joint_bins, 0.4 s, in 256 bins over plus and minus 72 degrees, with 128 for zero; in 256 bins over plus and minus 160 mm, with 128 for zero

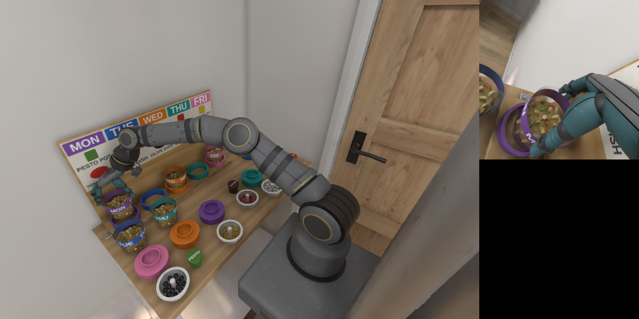R joints 5 60 47 53 -18 49 -38, 616 250 999, 0 0 -100, 50 87 0, 81, tips 12 -9 104, 18 88 104, 3 84 105. Torso joints 586. Base. Camera 2 372 1486, 53 -62 -58, -77 -64 -2

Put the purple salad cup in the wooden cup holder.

129 131 127 133 128 121 127 213 128 128 128 128 128 128 128 128 128 128 128 128 128
